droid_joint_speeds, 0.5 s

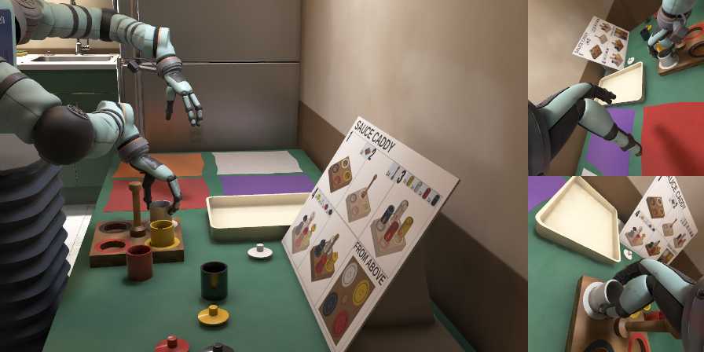R joints 56 31 -78 110 68 -127 158, 409 -74 66, 0 0 -100, 90 -43 0, 40, tips 12 12 105, 17 64 105, 3 65 105. L joints 59 73 -61 122 84 -57 36, 439 174 201, 0 0 -100, -70 72 0, 81, tips 13 10 103, 18 -89 104, 3 -89 105. Torso joints 310. Base. Camera 531 -1219 483, 8 95 -29, 100 -8 1

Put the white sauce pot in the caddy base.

[-0.02, -0.02, -0.02, -0.04, -0.06, 0.05, -0.03, 0.60, 0.000, -0.006, 0.002, -0.001, 0.004, 0.002, 0.000, 0.003, 0.001, 0.00, 0.00, 0.00, 0.00, 0.00, 0.00, 0.00, 0.00, 0.000, 0.000, 0.000, 0.000, 0.000, 0.000, 0.000, 0.000, 0.000, 0.000, 0.000, 0.000, 0.000]
